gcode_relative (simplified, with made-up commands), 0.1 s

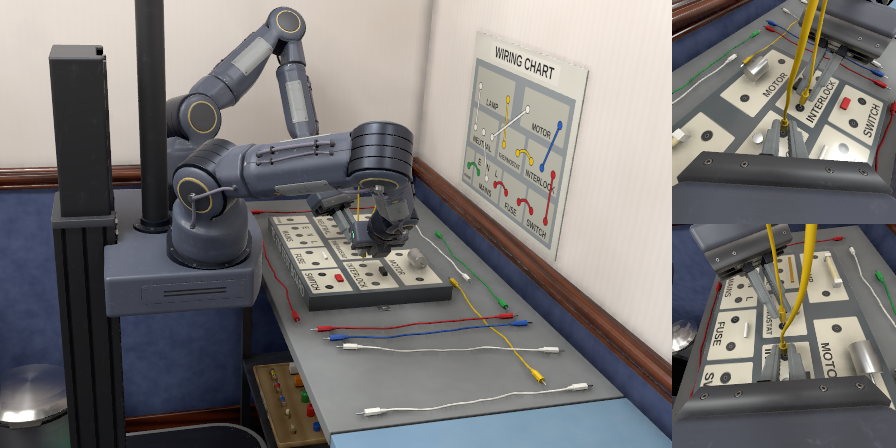R 408 -45 77, 0 73 -68, 100 0 0, 10. L 404 33 79, 37 -64 -68, -87 -50 0, 11. Base. Camera -104 -1508 750, 27 89 -37, 96 -27 6

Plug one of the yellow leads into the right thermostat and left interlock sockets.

T1 G91 G1 X0.0 Y0.0 Z0.0 A0.0 B0.0 C0.0 S0.0
T2 G91 G1 X0.0 Y0.0 Z0.0 A0.0 B0.0 C0.0 S0.0
